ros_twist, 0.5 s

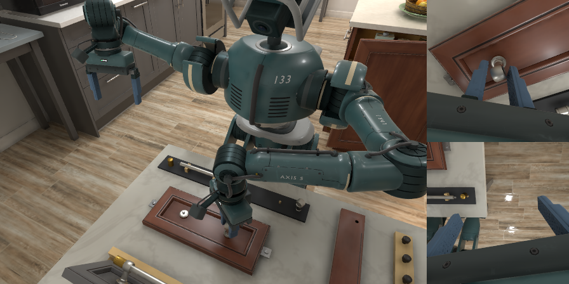R 335 -326 237, 13 4 -99, 24 -97 -1, 110. L 446 65 48, 0 0 -100, -60 -80 0, 29. Base. Camera 785 215 627, -67 -37 -65, -47 88 -2

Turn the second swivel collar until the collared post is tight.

right_twist: {linear: {x: 0.000, y: 0.000, z: 0.000}, angular: {x: 0.00, y: 0.00, z: 0.00}}
right_gripper: {position: 0.110}
left_twist: {linear: {x: 0.000, y: -0.001, z: -0.001}, angular: {x: 0.00, y: 0.00, z: 0.77}}
left_gripper: {position: 0.009}
cmd_vel: {linear: {x: 0.000, y: 0.000}, angular: {z: 0.000}}
